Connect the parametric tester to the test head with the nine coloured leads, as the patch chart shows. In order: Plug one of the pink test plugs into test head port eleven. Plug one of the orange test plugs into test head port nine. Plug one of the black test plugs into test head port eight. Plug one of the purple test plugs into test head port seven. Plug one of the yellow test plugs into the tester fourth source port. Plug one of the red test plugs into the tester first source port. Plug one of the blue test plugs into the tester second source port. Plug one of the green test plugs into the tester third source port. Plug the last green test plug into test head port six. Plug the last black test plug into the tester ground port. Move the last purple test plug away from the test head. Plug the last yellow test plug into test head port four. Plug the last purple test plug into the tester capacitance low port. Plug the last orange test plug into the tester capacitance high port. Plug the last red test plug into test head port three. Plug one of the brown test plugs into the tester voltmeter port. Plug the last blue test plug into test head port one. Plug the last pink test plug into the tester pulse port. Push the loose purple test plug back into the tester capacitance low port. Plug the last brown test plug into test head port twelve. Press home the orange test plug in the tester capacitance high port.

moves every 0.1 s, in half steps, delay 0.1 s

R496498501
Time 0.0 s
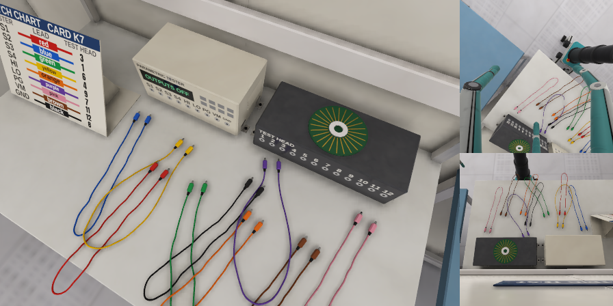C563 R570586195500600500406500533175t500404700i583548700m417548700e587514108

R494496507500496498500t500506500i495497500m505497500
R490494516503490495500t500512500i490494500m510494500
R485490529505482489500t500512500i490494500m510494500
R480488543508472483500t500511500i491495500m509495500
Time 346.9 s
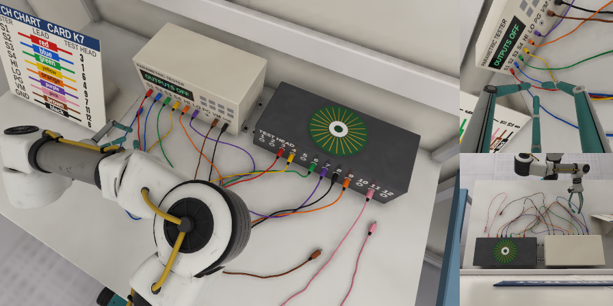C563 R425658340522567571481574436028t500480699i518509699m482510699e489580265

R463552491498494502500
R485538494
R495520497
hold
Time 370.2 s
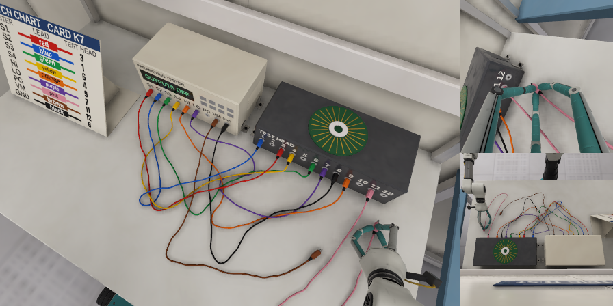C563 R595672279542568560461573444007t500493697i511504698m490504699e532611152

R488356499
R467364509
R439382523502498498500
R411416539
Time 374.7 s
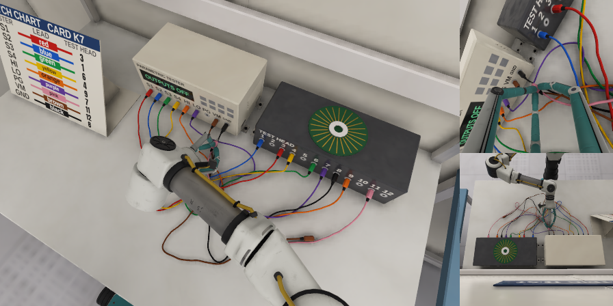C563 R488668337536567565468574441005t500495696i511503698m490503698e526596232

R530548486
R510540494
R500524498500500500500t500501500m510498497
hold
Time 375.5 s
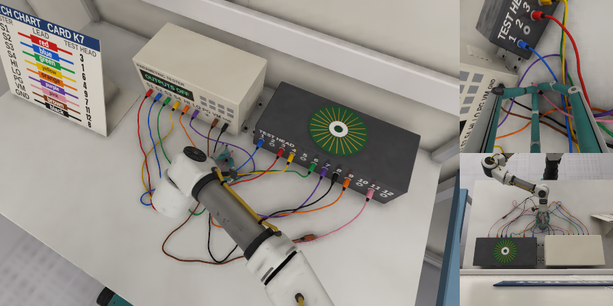C563 R497676334535570562465571439005t500495697i511503698m490502698e529600226

hold
hold
R498500500
hold
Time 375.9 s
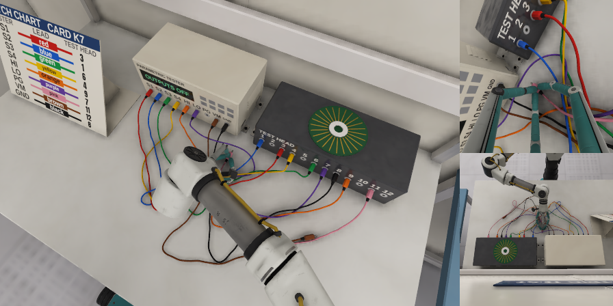C563 R497677334535570562465571439005t500496697i511503698m490503698e529600226

hold
Rt500502500
Rt500500501i491498498m509498498
R498498498t500494501i497502499m502502499
R498492498t500489502i502505501m497505501
R498486500t500485502i507508501m492508501
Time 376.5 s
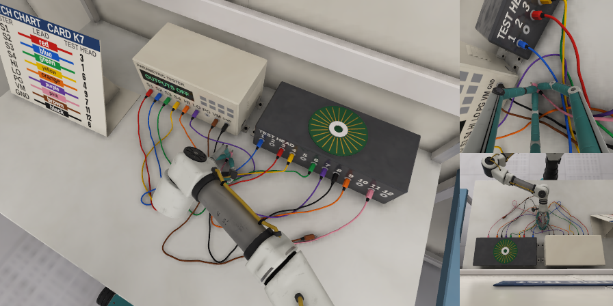C563 R497677334535570562465571439006t500494698i511503699m490502699e529600226

R497468497t500493501i503506501m496506501
R495446495t500492501i508506501m493506501
R494420480t500495500i507505500m495503500e506466473
R495400460502496498500t500495500i505502500e514456446
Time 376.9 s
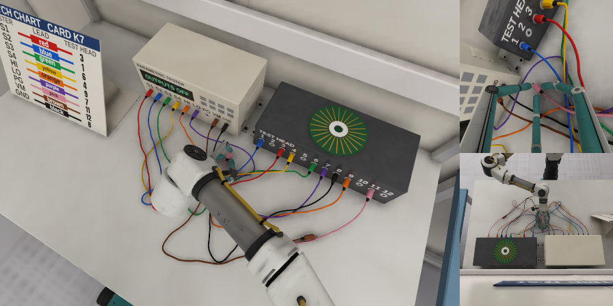C563 R497673333535571562465571439026t500481699i516510700m483510699e529599225

R501420443502492498500i501500500e521466427
R510470439505488497500
R512518458504490499500
R509542490502492498500
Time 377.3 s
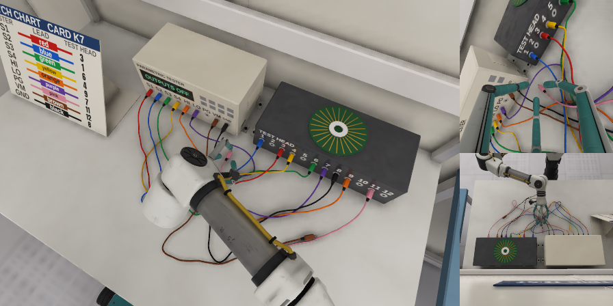C563 R497661326534569564468572439036t500476699i521512700m479512699e532593216

R500538510
hold
hold
hold
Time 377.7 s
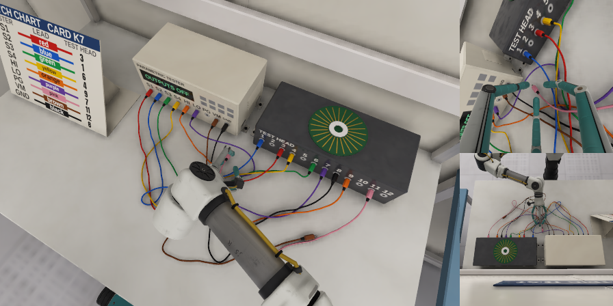C563 R498667326532568566471573438035t500476699i521512700m479512699e533597213

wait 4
R496496499
hold
hold
R496502516496500501500t500505500i495497500m504498500
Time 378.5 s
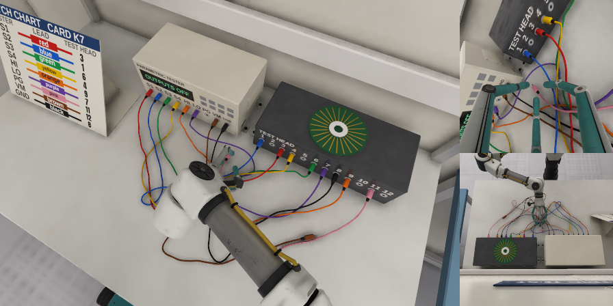C563 R498667326532568566471573438035t500476699i521512700m479512699e533597214

R495508532491500504500
R495516548488500508500m504498500
R494522552486500507500t500504499i494497498m506497499
R495524540488500506500t500501500i500499500m501499500e484506542
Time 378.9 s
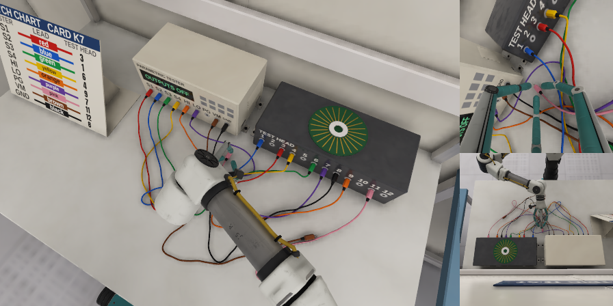C563 R498669331530572562469569435025t500481699i516509700m483510699e532597218

R496526526i501500500e490504526
R495528511t500498501
R497526503t500499500
R498520502
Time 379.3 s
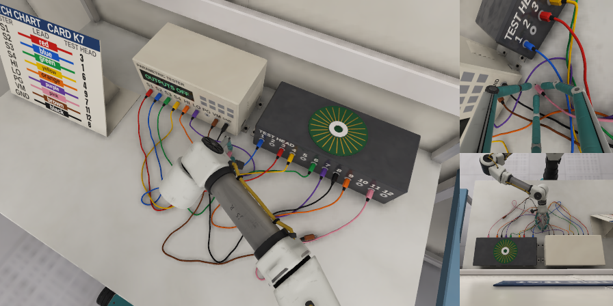C563 R497674335529575559467566432024t500481700i516509699m484509699e530598223

Rt500503500i498499500m502499500
R496504499t500505500i496498500m504498500
R497502497i496498500
R496502499t500505500i496498500m504498500
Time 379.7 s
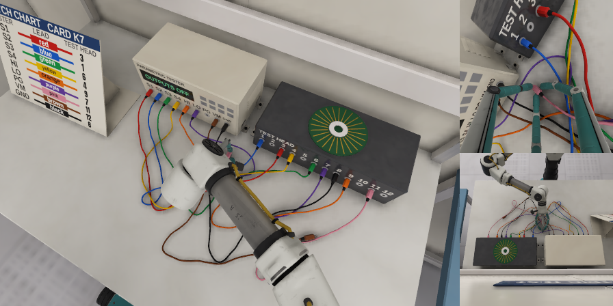C563 R497676335528575559467566432018t500485699i514507699m487507699e530599224

R498502500t500505500i496498500m504498500
Rt500505500i496498500m500501500
Rt500503499i495498499m505498499
Rt500507497i489494496m511494496
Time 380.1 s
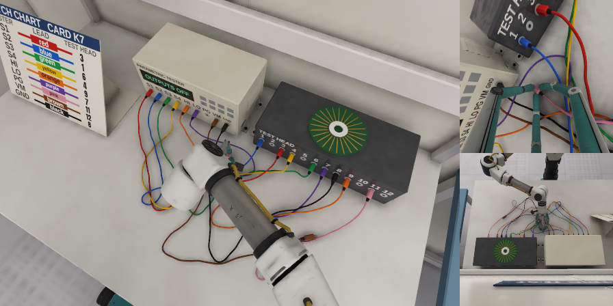C563 R497677335528575559467566432012t500490700i511506700m488507700e530599224

Rt500508496i488494495m513493495
Rt500508497
Rm512494496
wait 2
R495476495
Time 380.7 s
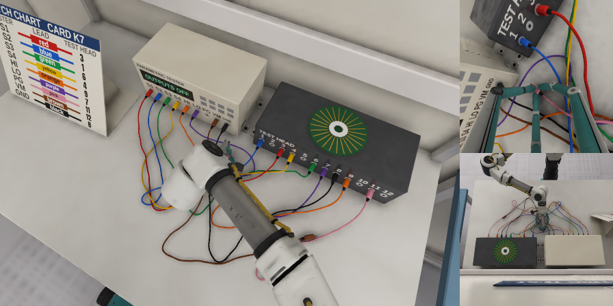C563 R497677335528575559467566432008t500492698i510505699m489505699e530599224

R492452490
R488414489
R478390489e497452487
R450392503505504497500e484450517
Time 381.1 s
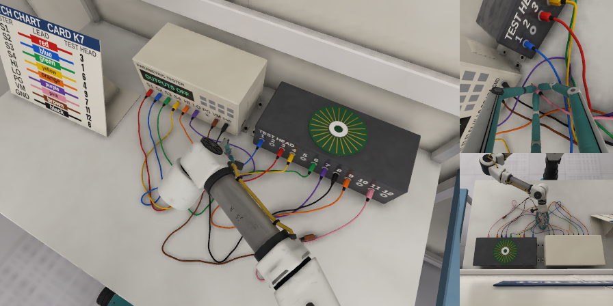C563 R497671334528575559468566432007t500493698i510505699m489505700e530597223

R416414516512506494500e466450552
R384448531516508491500
R372478540519508488500
R381518546519508488500
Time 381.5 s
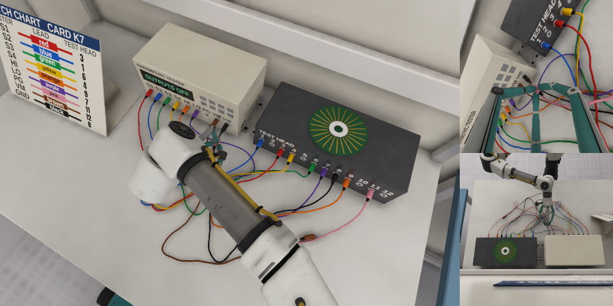C563 R487656336531572562467570436007t500493698i510505699m489505700e525589229

R403550547516508491500
R440564539512506494500
R471560528e474532543
R491540514
